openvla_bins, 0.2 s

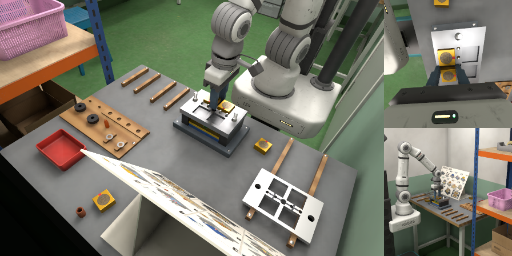R 75 -80 687, -5 67 74, -58 58 -57, 38. Camera 545, 6 -67 -74

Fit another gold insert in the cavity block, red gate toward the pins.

128 129 128 128 128 128 122
